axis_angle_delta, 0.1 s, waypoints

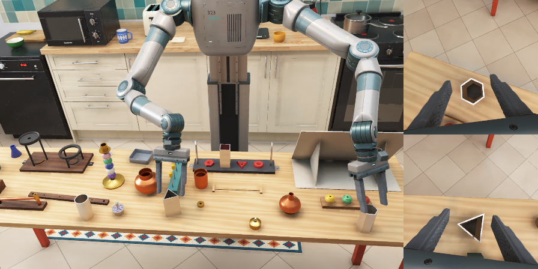R 750 -176 132, 44 -4 -90, -11 -99 0, 81. L 780 543 131, 40 21 -89, 46 -89 0, 75. Base. Camera 1674 101 1049, -81 -13 -57, -11 99 -6

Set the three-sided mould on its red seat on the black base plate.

right position: -0.1 -0.2 -2.1; rotation: 0.50 -0.17 0.85 0.5
left position: 0.0 0.0 0.0; rotation: 0.08 0.22 -0.97 0.7
base: 0.0 0.0 0.0
